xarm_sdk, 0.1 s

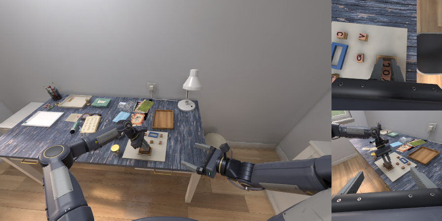R 378 -111 270, 56 76 -33, 79 -61 -6, 110. L 550 125 61, -4 -50 -86, -100 9 0, 19. Camera 58 1 795, 76 1 -65, 1 -100 0
right.set_servo_cartesian([377.7, -111.0, 269.6, -169.7, -70.1, 42.6])
right.set_gripper_position(850)
left.set_servo_cartesian([550.3, 125.3, 61.4, -179.9, -30.2, -94.9])
left.set_gripper_position(146)

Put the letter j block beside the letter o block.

right.set_servo_cartesian([377.9, -111.0, 269.5, -169.8, -70.2, 42.7])
left.set_servo_cartesian([550.1, 125.4, 57.6, -179.9, -30.2, -94.9])
left.set_gripper_position(0)
